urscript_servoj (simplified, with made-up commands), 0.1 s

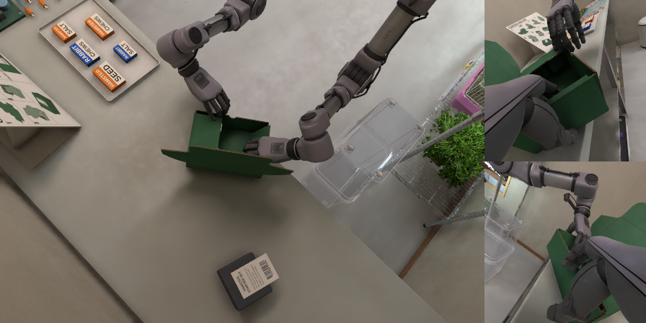R joints 32 -8 82 47 -104 -68, 545 -45 920, -2 27 -96, 2 96 27, 67, tips 15 5 124, 24 87 125, 5 87 126, -14 88 122, -38 92 108. L joints 22 3 93 40 -90 -47, 550 167 879, 0 -14 -99, -54 83 -12, 57, tips 15 -27 124, 25 -100 126, 5 -99 125, -15 -97 122, -35 -79 109. Torso joints 477. Base. Camera 975 252 1961, -31 -10 -95, -64 76 13
right: servoj([0.5557, -0.1455, 1.4349, 0.8268, -1.8086, -1.1859])
right: rq_move(77)
right: set_thumb([0.015, 0.005, 0.124])
right: set_index([0.024, 0.087, 0.125])
right: set_middle([0.005, 0.087, 0.126])
right: set_ring([-0.014, 0.088, 0.122])
right: set_little([-0.038, 0.092, 0.108])
left: servoj([0.3760, 0.0458, 1.6266, 0.7024, -1.5729, -0.8175])
left: rq_move(104)
left: set_thumb([0.015, -0.027, 0.124])
left: set_index([0.025, -0.100, 0.126])
left: set_middle([0.005, -0.099, 0.125])
left: set_ring([-0.015, -0.097, 0.122])
left: set_little([-0.035, -0.079, 0.109])
set_torso([0.477])
set_base([0.000, 0.000, 0.0000])

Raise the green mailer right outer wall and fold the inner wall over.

right: servoj([0.5552, -0.1513, 1.4228, 0.8041, -1.8134, -1.1802])
right: rq_move(72)
right: set_middle([0.005, 0.091, 0.125])
right: set_ring([-0.014, 0.078, 0.122])
right: set_little([-0.038, 0.094, 0.106])
left: servoj([0.3740, 0.0460, 1.6240, 0.6915, -1.5840, -0.8156])
left: rq_move(153)
left: set_thumb([0.017, -0.043, 0.119])
left: set_index([0.024, -0.090, 0.128])
left: set_middle([0.005, -0.093, 0.125])
left: set_ring([-0.015, -0.095, 0.122])
left: set_little([-0.038, -0.093, 0.108])
set_base([0.000, 0.000, -0.0002])
